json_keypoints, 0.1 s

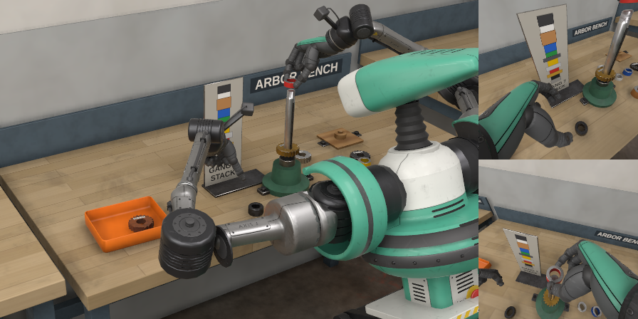R 550 -4 297, 4 50 -87, 100 -7 0, 18, tips 16 23 124, 16 68 125, 7 45 63, -10 43 56, -22 42 51. L 498 192 134, -8 -49 -87, -98 19 -1, 68, tips 15 -5 124, 24 -88 125, 6 -89 125, -10 -40 66, -22 -39 60. Base. Camera -769 1017 957, 74 -49 -47, -54 -84 2
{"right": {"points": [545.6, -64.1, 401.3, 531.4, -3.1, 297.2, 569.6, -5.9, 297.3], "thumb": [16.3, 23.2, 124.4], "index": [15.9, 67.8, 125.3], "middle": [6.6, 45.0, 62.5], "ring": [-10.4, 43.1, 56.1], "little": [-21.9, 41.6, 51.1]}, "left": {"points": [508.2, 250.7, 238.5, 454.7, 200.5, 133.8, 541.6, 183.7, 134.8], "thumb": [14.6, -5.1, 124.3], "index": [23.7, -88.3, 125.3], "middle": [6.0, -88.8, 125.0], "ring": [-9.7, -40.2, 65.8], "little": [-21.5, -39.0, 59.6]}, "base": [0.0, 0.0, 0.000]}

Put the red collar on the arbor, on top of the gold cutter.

{"right": {"points": [549.4, -64.7, 396.0, 539.3, -4.4, 292.1, 562.6, -6.1, 291.5], "thumb": [18.6, 46.3, 118.2], "index": [17.9, 45.5, 117.3], "middle": [6.6, 44.8, 63.2], "ring": [-10.5, 43.4, 55.9], "little": [-21.2, 40.8, 51.9]}, "left": {"points": [508.3, 250.6, 238.4, 454.8, 200.4, 133.7, 541.5, 183.7, 134.7], "thumb": [14.7, -5.2, 124.3], "index": [23.7, -88.7, 125.3], "middle": [6.0, -89.2, 125.1], "little": [-21.4, -39.1, 59.7]}, "base": [0.1, 0.0, 0.000]}
